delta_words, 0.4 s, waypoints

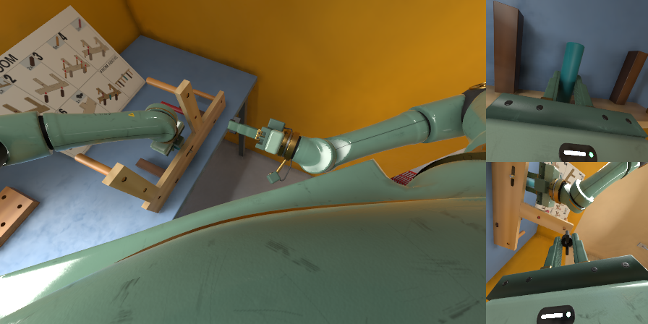R -12 383 258, -91 5 41, -28 -80 -53, 20. L -237 580 312, -19 95 24, 41 -14 90, 26. Base. Camera 631, 2 92 39, 100 -2 0

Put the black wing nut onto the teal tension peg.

R left 11 down 20 away 5 tipaway 31 ccw 2 tipright 15 close 10 L right 1 near 1 tipaway 0 close 10 B500500500
